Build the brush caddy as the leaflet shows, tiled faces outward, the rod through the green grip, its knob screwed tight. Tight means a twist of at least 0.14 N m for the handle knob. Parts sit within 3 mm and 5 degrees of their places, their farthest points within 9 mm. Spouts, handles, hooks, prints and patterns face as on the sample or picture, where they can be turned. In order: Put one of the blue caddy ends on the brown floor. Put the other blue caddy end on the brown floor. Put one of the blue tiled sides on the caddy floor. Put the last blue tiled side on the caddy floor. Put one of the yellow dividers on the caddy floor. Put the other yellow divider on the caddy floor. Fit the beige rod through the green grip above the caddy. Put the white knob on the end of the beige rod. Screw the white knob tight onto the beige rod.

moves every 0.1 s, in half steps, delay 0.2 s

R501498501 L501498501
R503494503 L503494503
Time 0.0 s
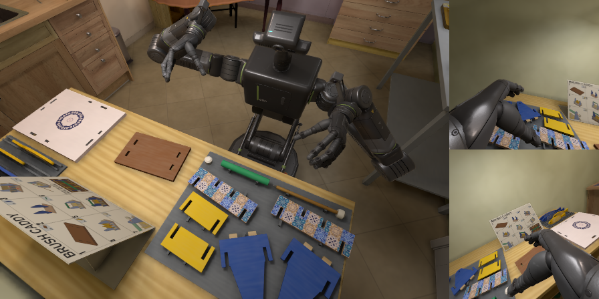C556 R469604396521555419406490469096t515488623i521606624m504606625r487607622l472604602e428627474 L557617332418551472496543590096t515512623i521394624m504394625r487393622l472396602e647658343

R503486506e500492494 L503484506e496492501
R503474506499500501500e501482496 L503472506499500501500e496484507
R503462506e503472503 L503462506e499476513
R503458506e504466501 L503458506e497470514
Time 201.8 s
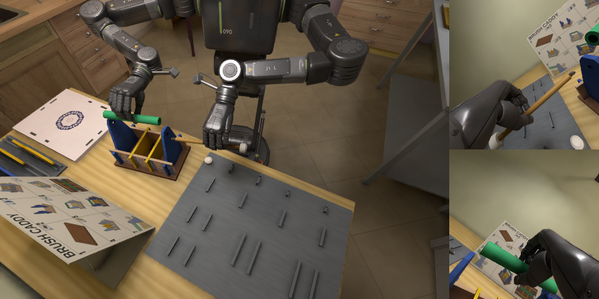C556 R429617357483571432481430431020t509507625i520541615m505543611r490543611l476550606e384589459 L492631342492595470531531590005t515474627i521454619m505456615r489458611l474447607e582582377

hold
hold
L504500501
hold
hold
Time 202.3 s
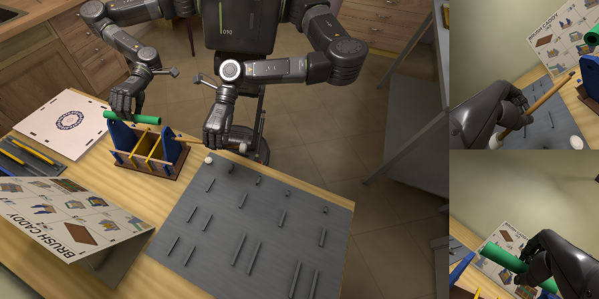C556 R429617357483571432481430431020t509507625i520541615m505543611r490543611l476550606e384589459 L492631342492595470531531590005t515474627i521454619m505456615r489458611l474447607e582582377

hold
R506500503499504501500 L497498503499504499500
R506504503500508503500 L493498504500508497500
R506506503500510503500 L490496504500510497500
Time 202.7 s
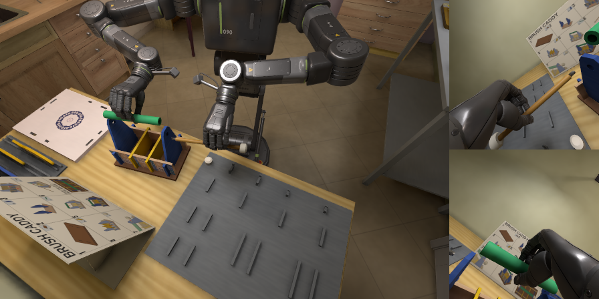C556 R429617357482571432481429432020t509507625i520541615m505543611r490543611l476550606e384589459 L492632342492595470531531590005t515474627i521454619m505456615r489458611l474447607e583582377

R506506503500510503500 L490496504500510500500
R506502503 L492498506500510500500
L496498504500508500500
L497498503
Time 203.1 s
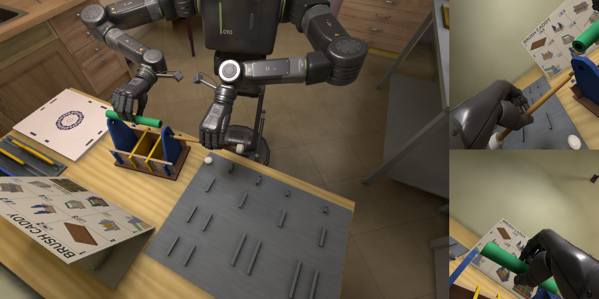C556 R430618357476570433478429433020t509507625i520541615m505543611r490543611l476550606e385591455 L489632343491595471538531587005t515474627i521454619m505456615r489458611l474447607e582581377

hold
hold
hold
hold
hold
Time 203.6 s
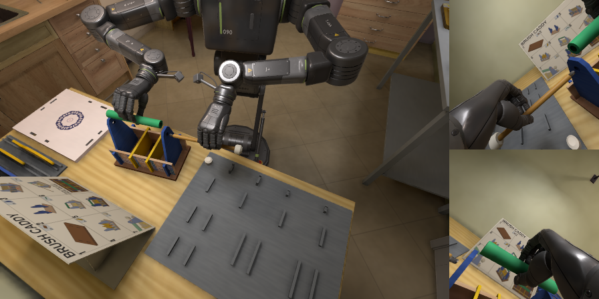C556 R430618357476570433478429433020t509507625i520541615m505543611r490543611l476550606e385591455 L488632343490595471540530586005t515474627i521454619m505456615r489458611l474447607e582581377

R506496503
hold
hold
R504498501
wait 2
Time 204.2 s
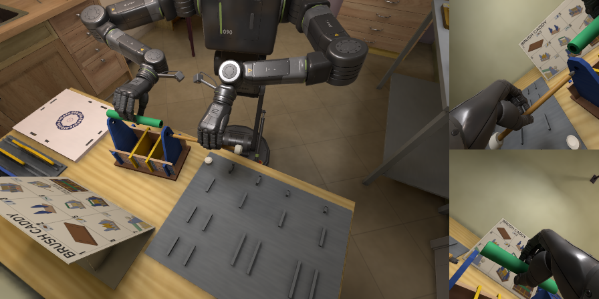C556 R430618357476570433478429433020t509507625i520541615m505543611r490543611l476550606e385591455 L489632343490595471540530586005t515474627i521454619m505456615r489458611l474447607e582582377

R501510501 L503496503
R501524501
R501534501
R501538501
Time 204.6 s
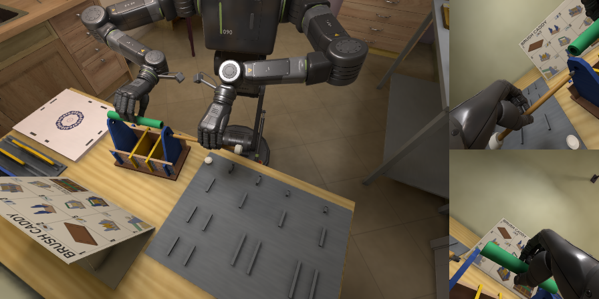C556 R430620357476570433478429433020t509507625i520541615m505543611r490543611l476550606e385591455 L489632343490595471540530586005t515474627i521454619m505456615r489458611l474447607e582581377

R501534501
R501528501
R501514501
hold
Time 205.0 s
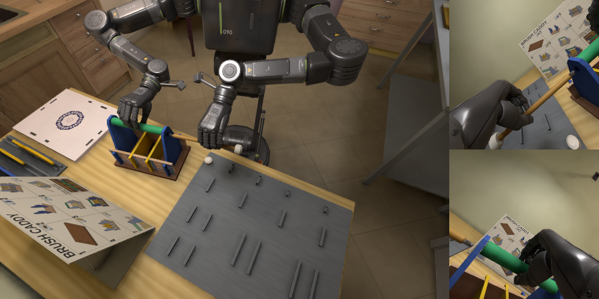C556 R430628357476570433478429433020t509507625i520541615m505543611r490543611l476550606e386595454 L489632343490595471540530586005t515474627i521454619m505456615r489458611l474447607e582581377

R503498503
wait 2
R501496501 L501498501
L499498501
R500496503499498499500 L497498503
L493498504
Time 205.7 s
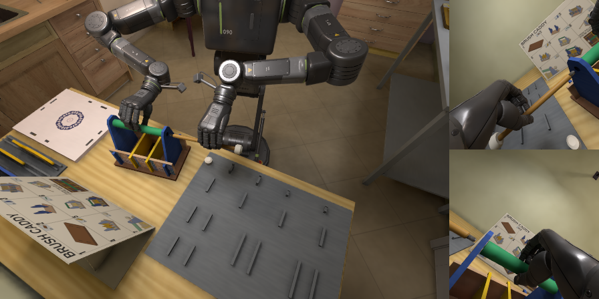C556 R430629357476570433478429433020t509507625i520541615m505543611r490543611l476550606e386596454 L488632343490595471540530586005t515474627i521454619m505456615r489458611l474447607e582581377

R501496501500500500500 L493498504
L493498504
L493496504
L492496506
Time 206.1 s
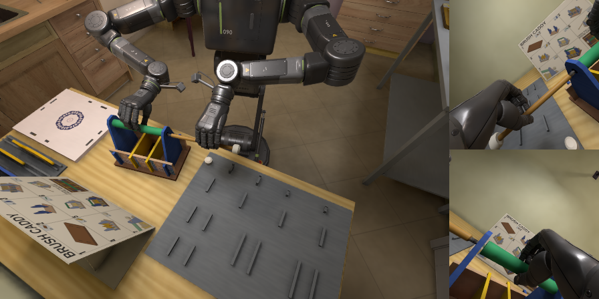C556 R429629357477570433478429433020t509507625i520541615m505543611r490543611l476550606e386596455 L487632344490595471540530586005t515474627i521454619m505456615r489458611l474447607e580582377

R503498503 L492496506
L493498504
L493498504
L493498504
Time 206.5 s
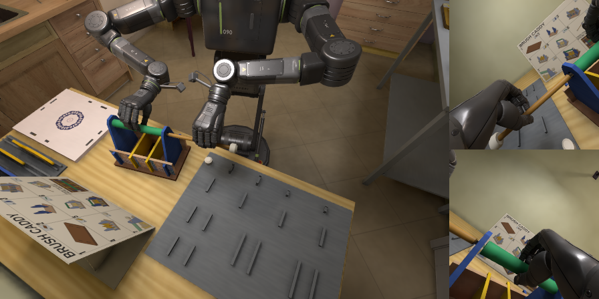C556 R429629357477570433478429433020t509507625i520541615m505543611r490543611l476550606e386596455 L484632344490595471540530586005t515474627i521454619m505456615r489458611l474447607e578582377

L493498504
L493498504
L493498504e486496500
L493496504e486494500
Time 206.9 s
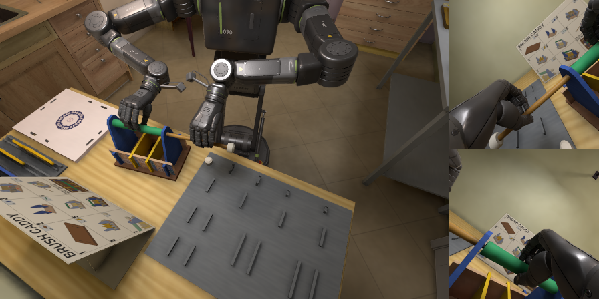C556 R429629357477570433478429433020t509507625i520541615m505543611r490543611l476550606e386596455 L482632345490595471540530586005t515474627i521454619m505456615r489458611l474447607e576582377

L492496503e490496499
Re500498497 L493498504e489500500
L496498504
hold
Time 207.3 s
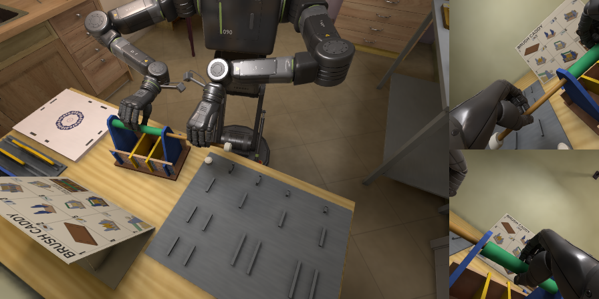C556 R429630357477570433478429433020t509507625i520541615m505543611r490543611l476550606e386596455 L480632345490595471540530586005t515474627i521454619m505456615r489458611l474447607e574582377

hold
hold
L484496507
L465496513
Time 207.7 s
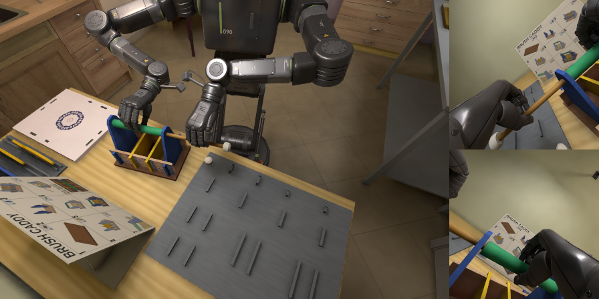C556 R429629357477570433478429433020t509507625i520541615m505543611r490543611l476550606e386595455 L480632346490595471540530586005t515474627i521454619m505456615r489458611l474447607e573582377

L452498517
L451498516
L452498514e446498506
L455498514e448496507
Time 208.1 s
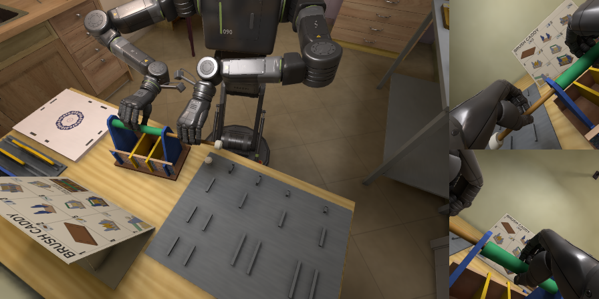C556 R429629357477570433478429433020t509507625i520541615m505543611r490543611l476550606e386595455 L472632348490595471540530586005t515474627i521454619m505456615r489458611l474447607e567583377

L458496514
L465496513
L480496509
L496498504
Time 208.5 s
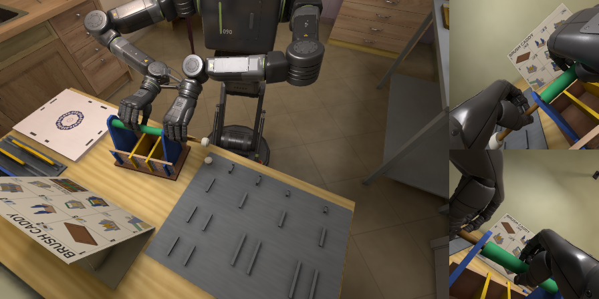C556 R429629357477570433478429433020t509507625i520541615m505543611r490543611l476550606e386595455 L461632351491595471540530586005t515474627i521454619m505456615r489458611l474447607e556582378

hold
hold
hold
Lt500489498i499505497m500501499r500498501
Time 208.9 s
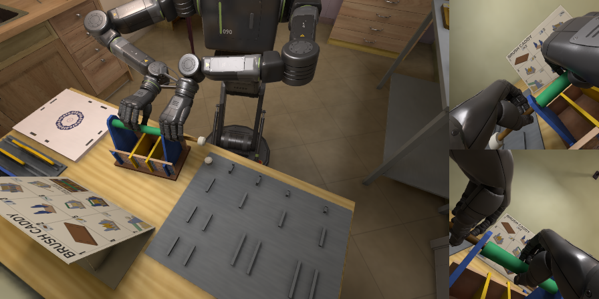C556 R429629357477570433478429433020t509507625i520541615m505543611r490543611l476550606e386595454 L460632351490595471540531586005t515474627i521454619m505456615r489458611l474447607e553583379

Lt500496500i500502499m500501500r500499500
L501500501t500501500i500499500m500499500
Ll500498500
L503498503t500501499i500498500m500498499r499498500l500497500
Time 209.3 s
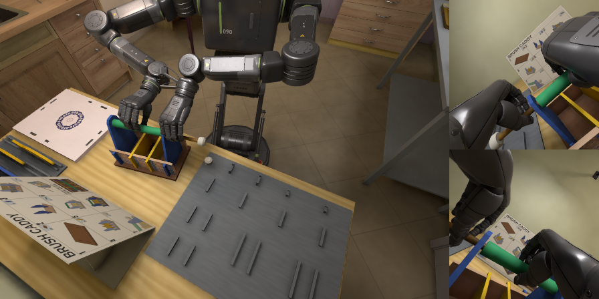C556 R429629357477570433478429433020t509507625i520541615m505543611r490543611l476550606e386595455 L460632351490595471540531586007t515476627i521453619m504455615r489457612l474447607e553583379

Lt500501499i500498500m500498500r499497501l500497500
Lt500505499i501492502m499493503r499495502l499493501
Lt500506498i501481505m499483507r498486506l500489502
Lt501508498i501474505m499476508r497476507l498482502
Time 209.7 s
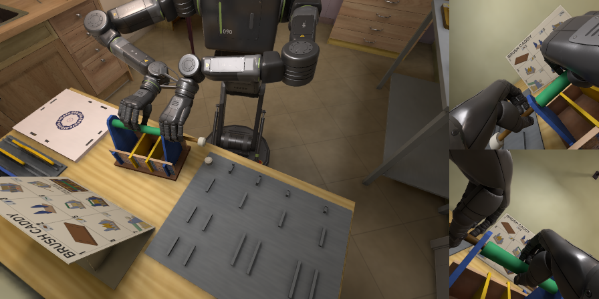C556 R429629357477570433478429433020t509507625i520541615m505543611r490543611l476550606e386595455 L460632351490595471540531586011t515477626i521450619m504453615r488455612l474444607e553583379

Lt501510499i500473504m500474507r499475506l499482502
Lt500507500i499483502m501481504r500482504l500484500
Li499493500r502485502l501490499
Li499500500m501495500l501493499
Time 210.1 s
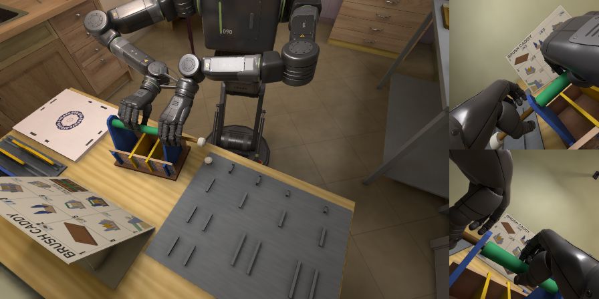C556 R429629357477570433478429433020t509507625i520541615m505543611r490543611l476550606e386595455 L460632351490595471540531586050t515488624i522420625m503425624r486429620l472424610e553583379

Lt500499500i500501500m500498500
hold
Lr500499500
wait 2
L503494503
L506476511
L514458520
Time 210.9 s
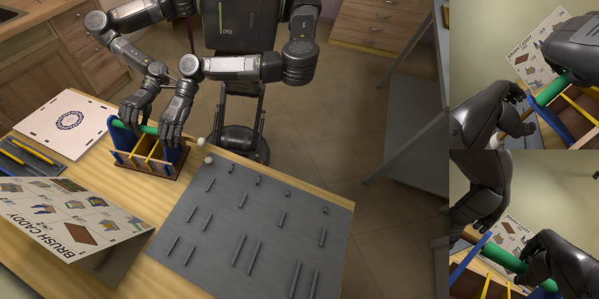C556 R429629357477570433478429433020t509507625i520541615m505543611r490543611l476550606e386595455 L460632351490595471540531586056t515489624i521418625m504418625r487417621l473415609e553583379

L533452521499498504500
L550458515497494509500e545478491
L566476504496492513500e559490491
L576492494496492516500e575506492
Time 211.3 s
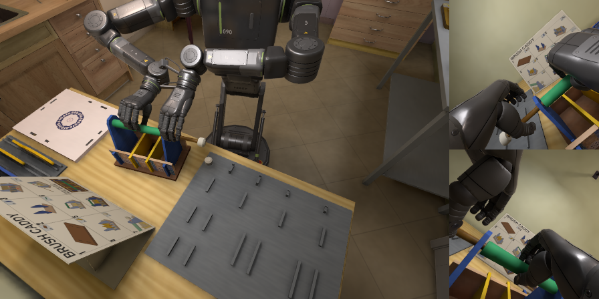C556 R429629357477570433478429433020t509507625i520541615m505543611r490543611l476550606e386595455 L462625354489595470540531586056t515489624i521418625m504418625r487417621l473415609e556580378

L579502488494490517500e581516495
L573502488494490517500e574518499
L558502493496492513500e557514502
L544502495497494509500
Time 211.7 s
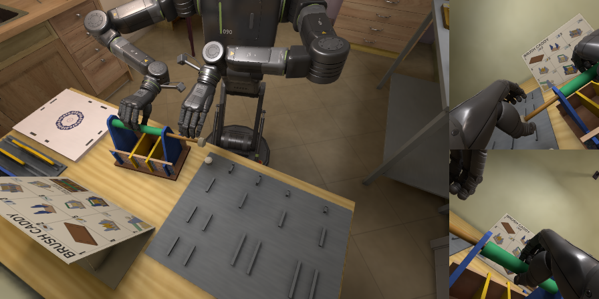C556 R430629357477570433478429433020t509507625i520541615m505543611r490543611l476550606e386595454 L477622353481592466530538587056t515489624i521418625m504418625r487417621l473415609e572580377

L524500498
hold
hold
hold
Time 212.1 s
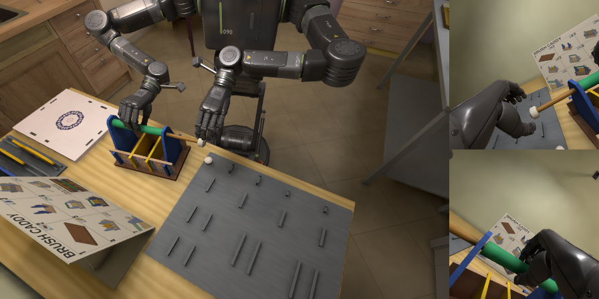C556 R429629357477570433478429433020t509507625i520541615m505543611r490543611l476550606e386595455 L486623352476590463523542588056t515489624i521418625m504418625r487417621l473415609e582583377

hold
Lt500503501i499496501m500505499r500501500
Lt500510501i498489501m500518489r500515495l500507501
Lt500517500i496482500m501532472r501537477l504530494
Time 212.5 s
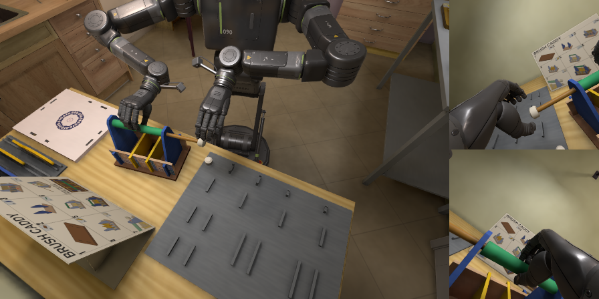C556 R429629357477570433478429433020t509507625i520541615m505543611r490543611l476550606e386595455 L486623352476590463523542588056t515489625i521418625m504418625r487417621l473415609e582583377

Lt500519498i495482498m502531460r502539458l506545473
Lt500514497i496489497m501518463r505524456l505536456
Lt500507498i498495498r503507471l504513460
Lr500501489l501500481
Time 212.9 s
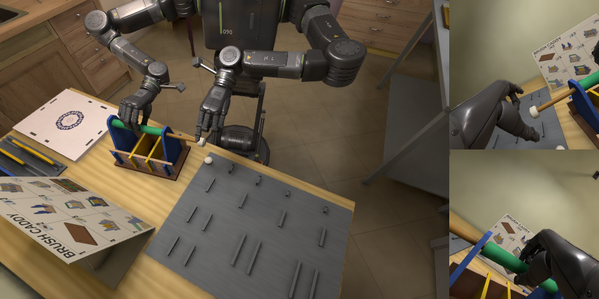C556 R429629357477570433478429433020t509507625i520541615m505543611r490543611l476550606e386595455 L486623352476590463523542588068t515508624i516398625m505454590r490458588l477456592e582583377

Lm501500497r500500494l501499492
Lr499499496
Lm500500499l500500497
hold
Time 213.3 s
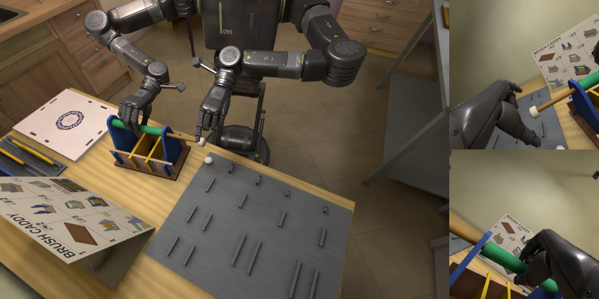C556 R429629357477570433478429433020t509507625i520541615m505543611r490543611l476550606e386595455 L486623352476590463523542588072t515512623i515394624m506456575r491460568l479461561e582583377

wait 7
Lt500491502i500510502
Lt500485502i500515502
Lt500484501i500516501
Lt500489500i500512500
Lt500491500i500511500
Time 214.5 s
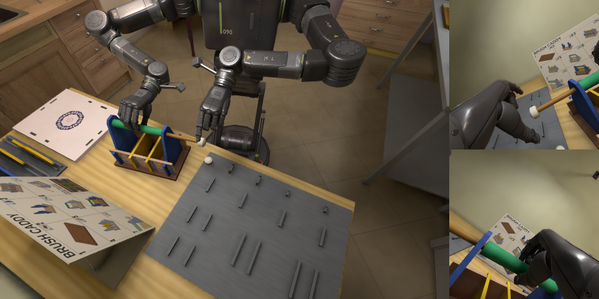C556 R429629357477570433478429433020t509507625i520541615m505543611r490543611l476550606e386595455 L486623352476590463523542588060t515505625i515404625m506456574r490460566l479461560e582583377

Lt500495500i500505500
Lt500495500i500505500
hold
Lt500497500
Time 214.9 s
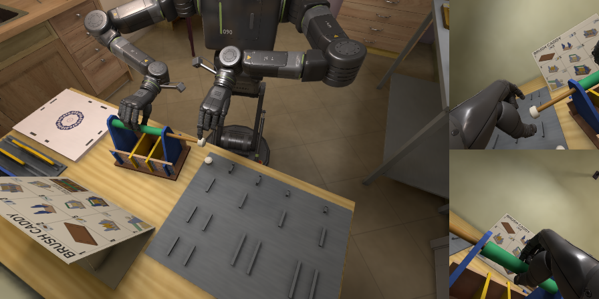C556 R429629357477570433478429433020t509507625i520541615m505543611r490543611l476550606e386595455 L486623352476590463523542588039t515491625i515418625m506456574r490460566l479461560e582583377

Lt500497500
Lt500501500i500501500
Lt501493499i501509499m500500499r500500499l500500499
Lt500498500i499500500m500501500r500501500l501500500
Li500498500
Lr500500501
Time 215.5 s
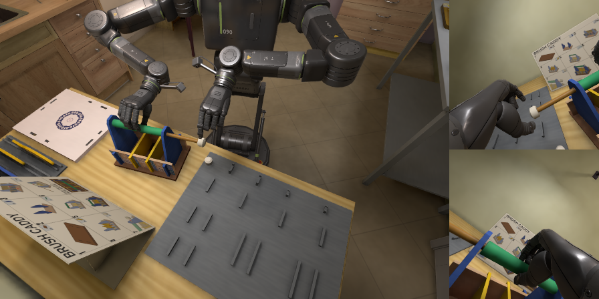C556 R429629357477570433478429433020t509507625i520541615m505543611r490543611l476550606e386595455 L486623352476590463523542588029t515485624i516425625m506456574r490460565l478461559e582583377

Li500498500
Lm500499500
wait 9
L501502499
L496518490
L491534483500500503500
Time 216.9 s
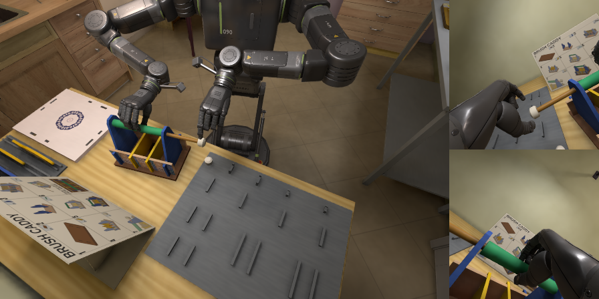C556 R429629357477570433478429433020t509507625i520541615m505543611r490543611l476550606e386595455 L486623352476590463523542588032t515486625i515421625m506456574r490460566l479461560e582583377

L490538485
L494530489
L499514496
hold
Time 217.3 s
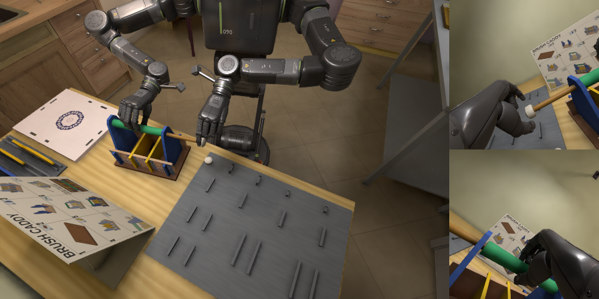C556 R429629357477570433478429433020t509507625i520541615m505543611r490543611l476550606e386595455 L484629348476590463523542588032t515486625i515421625m506456574r490460566l479461560e580587377

hold
Lt500499500i500501500
Lt500495500i500505500
hold
Lt500495500i500505500
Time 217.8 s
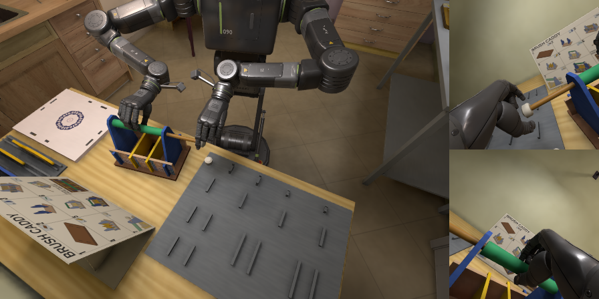C556 R429629357477570433478429433020t509507625i520541615m505543611r490543611l476550606e386595455 L484631348475590463523542588032t515485625i515421625m506456574r490460566l479461560e580588377

Lt500495500i500505500
Lt500496500i500505500
Lt500495500i500505500
Lt500495500i500505500
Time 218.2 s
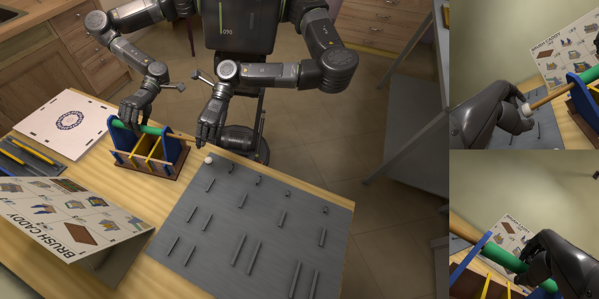C556 R429629357477570433478429433020t509507625i520541615m505543611r490543611l476550606e386595455 L484631348475590463523542588023t515480625i515427625m506456574r490460566l479461560e580588377

Lt500495500i500505500
Lt500495500i500505500
Lt500497499i500503499
Lt501489497i501510497m500500498r500500498l500500498
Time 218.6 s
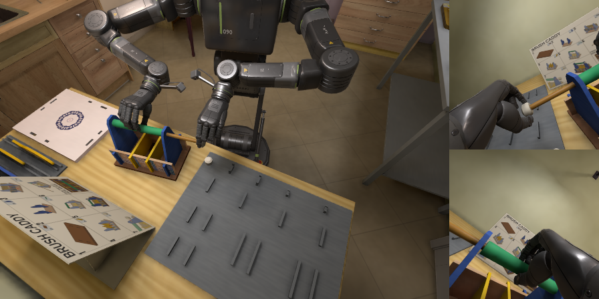C556 R429629357477570433478429433020t509507625i520541615m505543611r490543611l476550606e386595455 L484631348475590463523542588016t515475625i515432626m506456574r490460566l479461560e580588377

Lt501482495i502517495m500500497r500500497l500500497
Lt502479494i503519494m500500497r500500497
L501498501i503520494m500500497r500500497l501500497
Lt502479494m500500497r500500497
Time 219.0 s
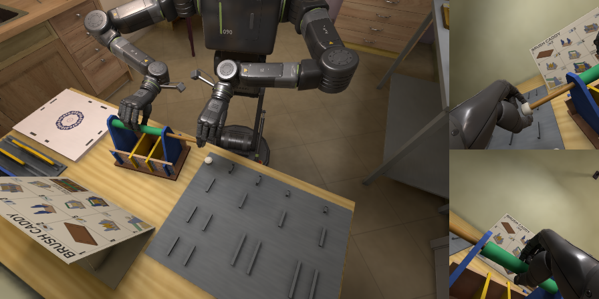C556 R429629357477570433478429433020t509507625i520541615m505543611r490543611l476550606e386595455 L484631348475590463523542588013t515473624i515434625m506456572r490460564l479461557e580588377

Lm500500497r500500497l501499498
Lm500500497r500500497l500500498
hold
Lm500500497r500499497l500500498
hold
Lm500500497l500499498
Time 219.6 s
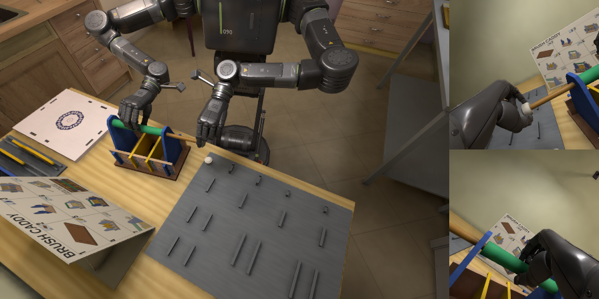C556 R429629357477570433478429433020t509507625i520541615m505543611r490543611l476550606e386595455 L484631348475590463523542588013t515473625i516434625m506456567r490460559l479461553e580588377

hold
Lm500499498r499499499l500499499
hold
hold
Lr500498499l500499499
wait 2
R504496501 L484498507499500499500e477494497
R504496501501500501500 L465496513e455496498
R503496500 L453496516500500497500e446496498
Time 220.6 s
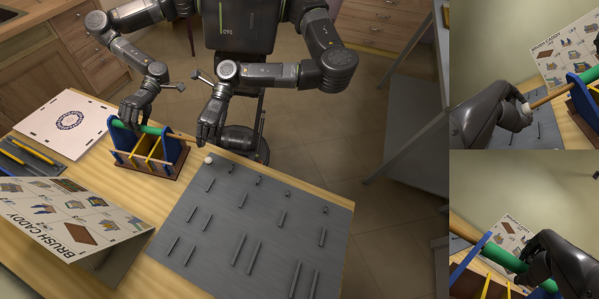C556 R429629357477570433478429433020t509507625i520541615m505543611r490543611l476550606e386595455 L484631348475590463523542588014t515473625i516434625m506455563r490457556l478458550e580588377

L451494516500500497500
L449494517499500496500
L452494517
L461496514499500499500
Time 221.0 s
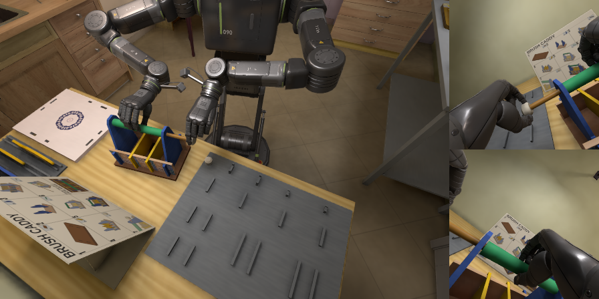C556 R430629357477571433478429433020t509507625i520541615m505543611r490543611l476550606e386595454 L474631350477590463524542588014t515473625i516434625m506455563r490457556l478458550e569588377

L470496510
L484498507
hold
hold
